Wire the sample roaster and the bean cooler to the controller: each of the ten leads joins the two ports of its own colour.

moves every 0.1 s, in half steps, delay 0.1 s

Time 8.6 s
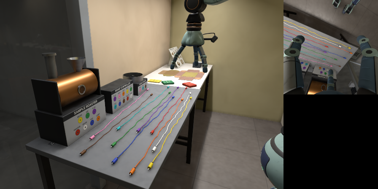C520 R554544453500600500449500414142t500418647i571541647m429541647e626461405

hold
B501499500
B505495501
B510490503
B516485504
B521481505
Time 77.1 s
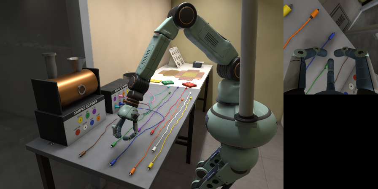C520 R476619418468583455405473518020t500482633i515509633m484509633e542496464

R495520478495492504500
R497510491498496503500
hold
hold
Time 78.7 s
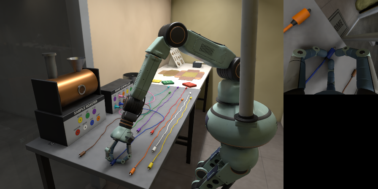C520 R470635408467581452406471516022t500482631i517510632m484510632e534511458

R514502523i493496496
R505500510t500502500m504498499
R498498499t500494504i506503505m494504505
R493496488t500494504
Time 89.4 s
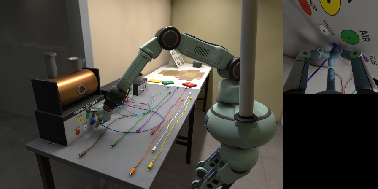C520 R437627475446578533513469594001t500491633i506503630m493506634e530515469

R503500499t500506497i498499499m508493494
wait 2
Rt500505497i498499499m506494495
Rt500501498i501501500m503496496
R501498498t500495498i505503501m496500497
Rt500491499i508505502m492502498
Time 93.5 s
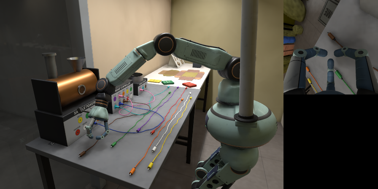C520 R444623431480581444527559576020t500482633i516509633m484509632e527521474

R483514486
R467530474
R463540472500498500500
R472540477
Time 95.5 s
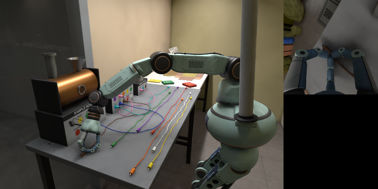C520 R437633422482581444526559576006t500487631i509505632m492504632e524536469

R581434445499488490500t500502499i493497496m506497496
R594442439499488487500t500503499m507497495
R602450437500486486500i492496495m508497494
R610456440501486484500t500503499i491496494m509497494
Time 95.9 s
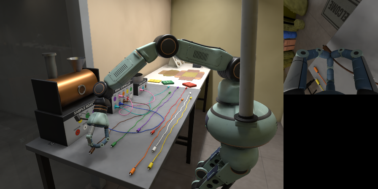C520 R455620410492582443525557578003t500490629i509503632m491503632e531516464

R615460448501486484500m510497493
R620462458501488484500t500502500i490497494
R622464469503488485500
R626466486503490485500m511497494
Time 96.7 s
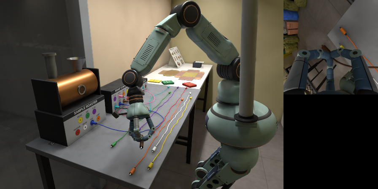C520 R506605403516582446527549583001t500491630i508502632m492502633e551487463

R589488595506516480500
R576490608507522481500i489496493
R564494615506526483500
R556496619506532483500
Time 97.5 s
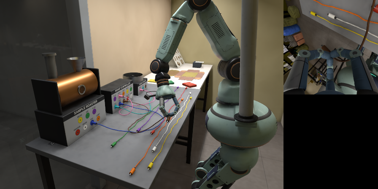C520 R534602450513582444569533564001t500491630i508502633m492502633e568472488

R536502611506544490500i488496492
R534502610506544490500
R534504605505546492500
R534504603504546493500
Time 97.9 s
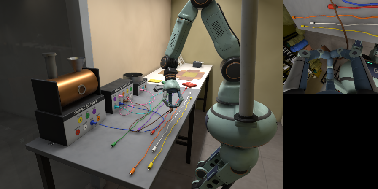C520 R541602474499583444588527539001t500491630i508502633m492502633e576469498

R534504603504546493500
R532504606506546494500
R533504607507546497500
R533504607507546497500
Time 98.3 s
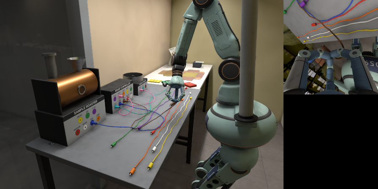C520 R548603496484585449597523508001t500491631i508502633m492502633e583469506

R536506614507546497500
R537506619508544498500
R538506622511542498500
R539508628513540499500
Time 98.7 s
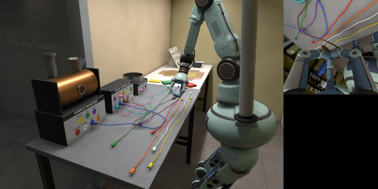C520 R555604521470587461595522476001t500491631i508502633m492502633e589469514

R537510628513538501500
R535510630513534501500
R533510630514528500500
R528510630516524501500
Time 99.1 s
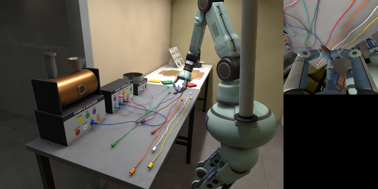C520 R563606548461589477585526455001t500491631i508502633m492502633e594473524

R523512631517522504500
R515514631517518504500
R507516633518514502500
R497516631518508502500
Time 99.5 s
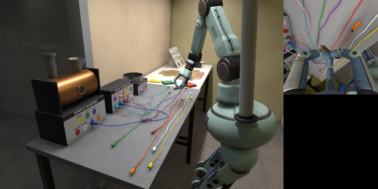C520 R566608573457590491578532447001t500491631i508502633m492502633e596477533

R485518631519506503500
R470522628521502504500
R455524621520500506500
R439526613520498506500
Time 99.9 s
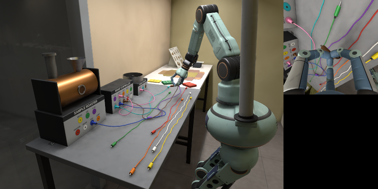C520 R562613604454589505575542449001t500491631i508502633m492502633e595490547

R427526605520494506500
R413530599519492507500
R404532590519492507500
R398534577521492509500
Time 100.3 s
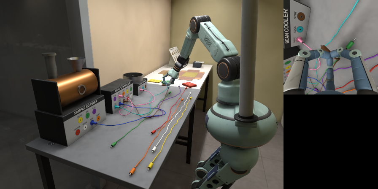C520 R545619625450585514575551458001t500491631i508502633m492502633e588506556

R396534566520490510500
R406532554517492511500
R427528539513494509500
R457516522
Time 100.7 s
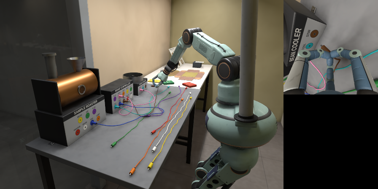C520 R525626638444580520574560470001t500491631i508502633m492502633e580522561

R479506510
Rt500503499i490497493m511496493
R496500502502500501500t500502499i491498494m510497494
hold
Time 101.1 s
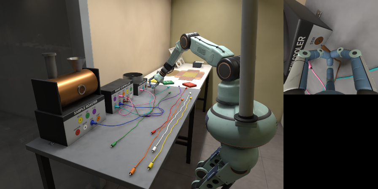C520 R520627640442579521574561472001t500491631i508502633m492502633e579524561

hold
hold
R492500505502508501500
R482500510501514503500
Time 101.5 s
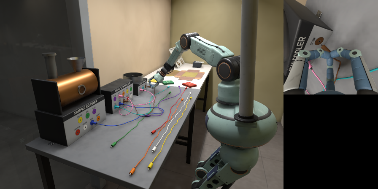C520 R520627641442578523573562471001t500491631i508502634m492502634e579524561

R480500509501512503500
R486500507
R484500506i491497494
R480500509t500503498i490496493m510496493
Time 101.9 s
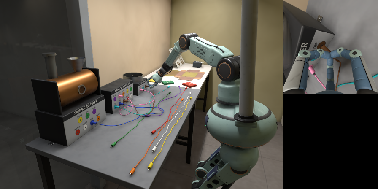C520 R517627642443578526570563467001t500492631i508503634m492503634e577525561

R477500509t500503498i489496492m511495492
R475500510t500503498i488494491m512494491
R477500509
R483500508
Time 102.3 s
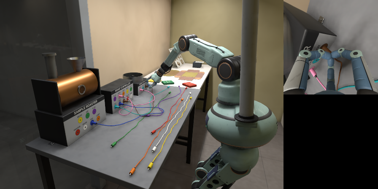C520 R515627643443578526571563467001t500494629i508505633m492505633e576527561

R493502503
R503502499
R507502497
R505500496
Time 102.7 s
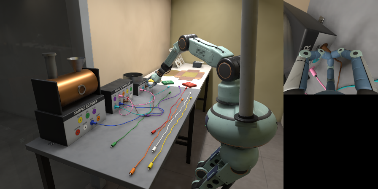C520 R515627643443578526570563467000t500493630i508503633m492503633e576526561

R504500498
Rt500502499i489496493m511495493
hold
Rt500503498i489496492m511496492
hold
Rt500501499i493499494m507499494
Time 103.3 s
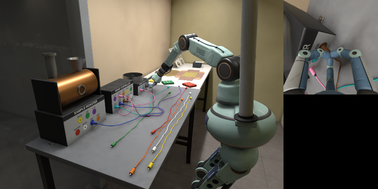C520 R515627643443578526570563467001t500491631i508502634m492502634e577526561

Rt500495501i501504497m499503497
Rt500491502i507507499m493507499
Ri508507500m492507500
Rt500494501i507505501m493506501
Ri503502500m497502500
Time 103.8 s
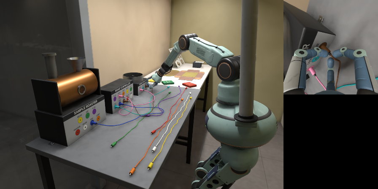C520 R516627643443578526570563467019t500483633i515509633m485509633e577526561

Rt500499500
hold
hold
R503498499
R510486495
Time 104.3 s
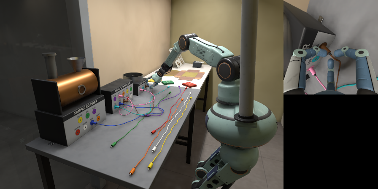C520 R516627643443578526570563467021t500482633i516509632m484509632e577525561

R518472490499500497500
R524462489501498487500
R526460488506496475500
R530460491508496469500
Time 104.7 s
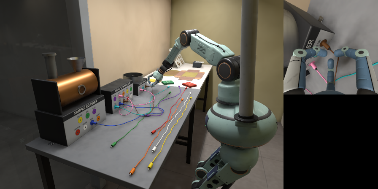C520 R521620641450582527576557470021t500482633i516509632m484509632e578516558

R534462491506498466500
R538466496507498464500
R541472503509496463500
R544480509509496463500
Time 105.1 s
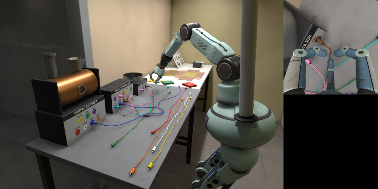C520 R528614640468589531588541474021t500482633i516509632m484509632e577510554

R546490513507498464500
R549498517507498464500
R547506519509498463500
R544510521509496463500
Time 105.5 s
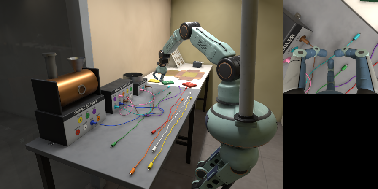C520 R539612643491593536596518478021t500482633i516509632m484509632e576508552

R543514523508496465500
R540522523508498465500
R538524522509498463500
R534528522508496465500
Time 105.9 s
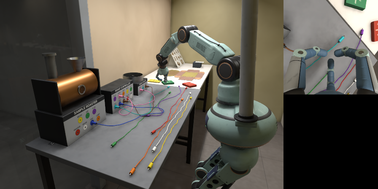C520 R549616648516589543598491481021t500482633i516509632m484509632e572515554

R529530521507496467500
R520528517506498473500
R510522511505498482500
R504514505505498489500
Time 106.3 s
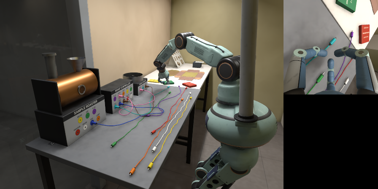C520 R554622652532582547595473483021t500482633i516509632m484509632e569525556

hold
R502502501501500498500
hold
hold
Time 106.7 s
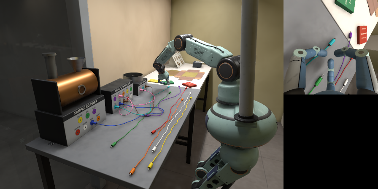C520 R555623653534581548594471482021t500482633i516509632m484509632e568526557

hold
R512524518
R523548534500502500500
R525556535
R514546523
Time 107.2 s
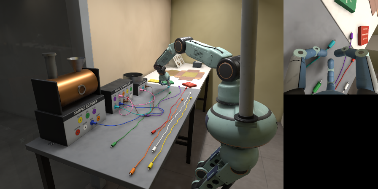C520 R558629657535581547594471482021t500482633i516509632m484509632e570536560

R507534512
R504522505t500505500i496498500m504497500
R502512501
R500508500t500505500i496498500m504497500
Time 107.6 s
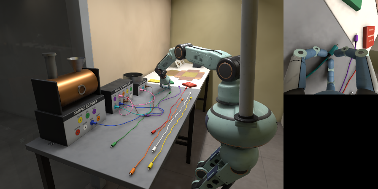C520 R559635660535581548594471482016t500484632i514508632m486508632e571541562

R500508500t500504500i496497500m504497500
Rt500504500i500500501m504497500
Rt500504500m504497500
Rt500501499i498499499m501499499
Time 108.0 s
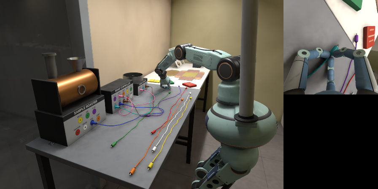C520 R559636660534581548594471482009t500489633i513508633m491506633e571541561

R502508501t500503498i494496497m505497497
hold
R503504499m504497497
R501488498t500503498
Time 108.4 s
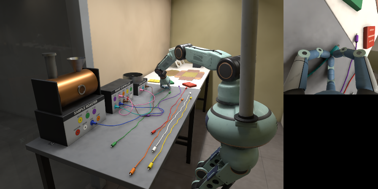C520 R559636660534581548594471482006t500490632i511507631m492505633e571541561

R499468497500498500500
R497452493503488495500t500504497i497498499m505497496
R494446487506476490500i498499499m505496496
R489452481506468490500t500505497i498499499m506495495
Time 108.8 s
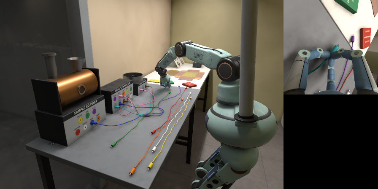C520 R559628659533579551594469487002t500490632i507504629m492506632e570530559

R485454476504466491500
R483460470503464492500
R481466466503464492500i497499499
R478472464499464494500t500505497i497498499m507494495
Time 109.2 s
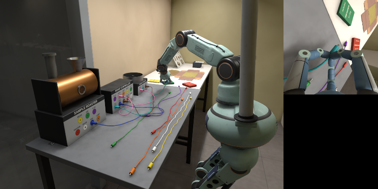C520 R555619653523575562592463511002t500491632i507504629m493506632e571514553

R474478462498464496500t500506497i496498498m508493494
R473484461497464498500m507494494
R473488461494464498500t500507496i496498497m508493493
R473492461494464498500i495497497m509493493
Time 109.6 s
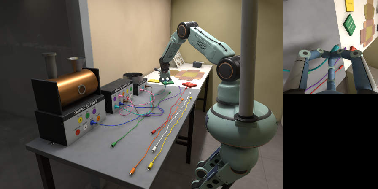C520 R549614645508576565585460536001t500491632i506504630m493506633e572504548

R470496462493464500500t500506496i496498497m508493493
R467502462490464501500t500507496i495497497m509492493
R467504462490464501500t500507495
R466508464490464501500
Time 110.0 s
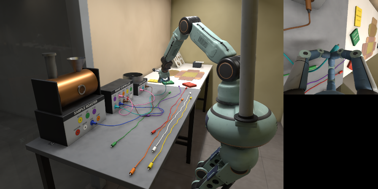C520 R542614636491579560571463559001t500491633i506503630m493506633e574499545

R464512467492464502500t500506496m508493493
R462514473493464503500i497498498m507493494
R461520475494462501500m507494494
R460524477496462502500
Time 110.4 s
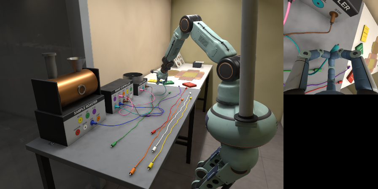C520 R534616630475582552553467578001t500491633i506503630m493506633e574499545

R459524483497464505500
R457526489498464506500
R456528498500462507500
R456530505500464507500
